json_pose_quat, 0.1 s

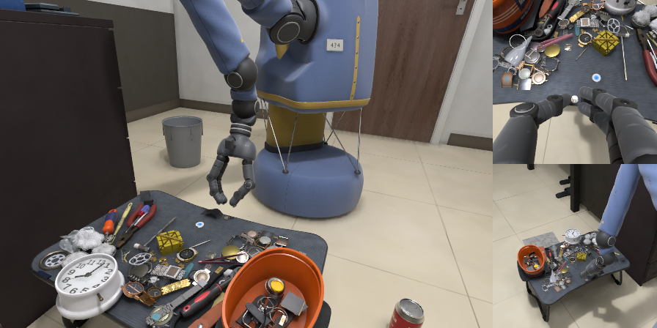R 455 -567 318, 37 -31 -88, -67 -75 -2, 12, tips 0 -18 176, 15 17 178, -15 17 178. Camera 1090 -769 717, -85 34 -40, 36 93 3
{"arm": {"position": [0.455, -0.567, 0.318], "rotation": [0.081, 0.904, -0.347, 0.236], "gripper": 0.012, "thumb": [0.000, -0.018, 0.176], "index": [0.015, 0.017, 0.178], "middle": [-0.015, 0.017, 0.178]}}

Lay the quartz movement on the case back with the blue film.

{"arm": {"position": [0.456, -0.567, 0.311], "rotation": [0.055, 0.919, -0.360, 0.155], "gripper": 0.013, "thumb": [0.000, -0.019, 0.176]}}
